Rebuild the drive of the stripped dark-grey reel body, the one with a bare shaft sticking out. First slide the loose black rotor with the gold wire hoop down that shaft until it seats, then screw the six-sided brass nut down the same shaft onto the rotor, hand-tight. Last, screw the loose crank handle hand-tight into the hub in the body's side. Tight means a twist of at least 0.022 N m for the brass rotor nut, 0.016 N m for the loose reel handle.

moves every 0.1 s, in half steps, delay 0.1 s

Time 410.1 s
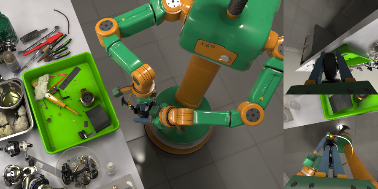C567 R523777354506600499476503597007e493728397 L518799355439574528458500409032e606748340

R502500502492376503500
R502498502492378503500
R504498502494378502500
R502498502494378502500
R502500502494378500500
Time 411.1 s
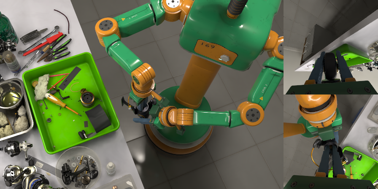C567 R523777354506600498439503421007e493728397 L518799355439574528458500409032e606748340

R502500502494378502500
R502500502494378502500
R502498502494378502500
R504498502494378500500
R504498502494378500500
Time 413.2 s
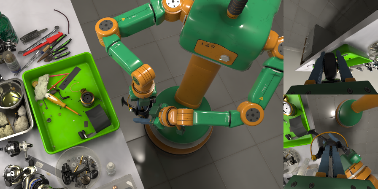C567 R523778354507600498600494505007e493728397 L518800355439574528458500409032e606748340

R502502502506616498500
R504502500506616500500
R504502500508616499500
R502502502506616498500
R502504502506616498500
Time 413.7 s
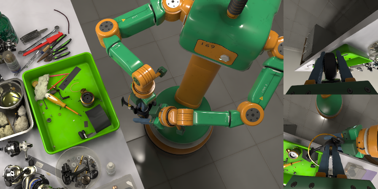C567 R523778354506600499555496417008e493729397 L518800355439574529458500409032e606748340

R502502502506618498500
R502502502506616500500
R502502502506616500500
R502502502506616498500
R502502502506616498500
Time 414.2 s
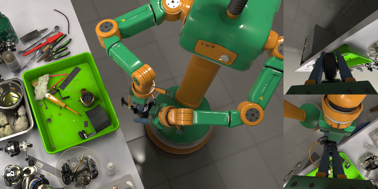C567 R523778354506600498456501410007e493730397 L518800356439574528458500409032e606748340

R502502502506616498500
R504502502506616500500
R504502502506616500500
R504502502506616498500
R502502504506616498500
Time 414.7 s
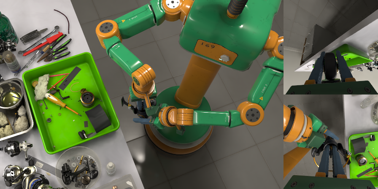C567 R523778354506600498400506493008e493731397 L518800355439574528458500409032e606748340

R502502504508618499500
R502504504508618499500
R502502502506616498500
R502502502506616498500
R502502502508616499500
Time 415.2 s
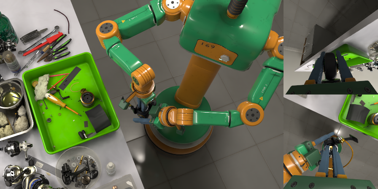C567 R523778354507600498444506582008e493732397 L518800356439574528458500409032e606748340

R504502502508616499500
R504502502506616500500
R504502504506616500500
R502502504508612497500
R502504502506574498500
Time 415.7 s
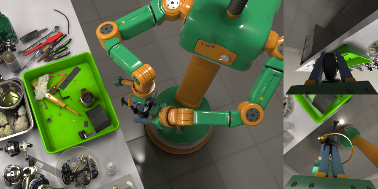C567 R523778354506600498542499591008e494733397 L518800356439574528458500409032e606748340

R504504502502532500500
R504502502
hold
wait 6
R502498502
R502492502500492500500e498484498
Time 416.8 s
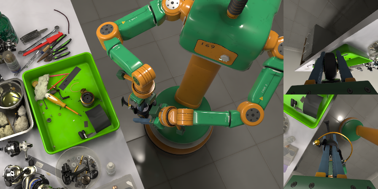C567 R523778354506600498562498578007e494733396 L518800355439574528458500409032e606748340

R502492502498452500500e496480500
R504496502496406500500
R504498502494382502500
R502500502492378503500
R502500502492378503500
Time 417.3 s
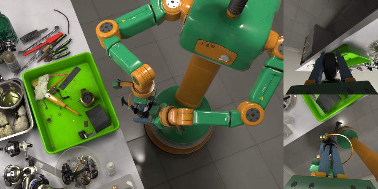C567 R523777354506600499499501600007e493730397 L518799355439574528458500409032e606748340

R502498502494378502500
R504498502494378502500
R504498502492378501500
R502500502492376501500
R502500502492376503500
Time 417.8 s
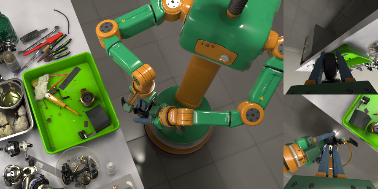C567 R523777354507600499415506553007e493730397 L518799355439574528458500409032e606748340

R502500502492378503500
R502498500494378502500
R502498500494378502500
R502500502494378502500
R502500502492378503500
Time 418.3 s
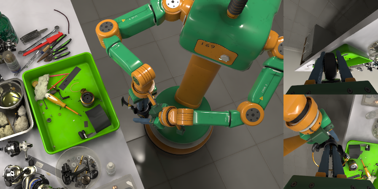C567 R523777354506600499416505446007e493730397 L518800355439574528458500409032e606748340

R504498502492378503500
R504498502494376502500
R504500502494376502500
R502500502494378502500
R502500502494378502500
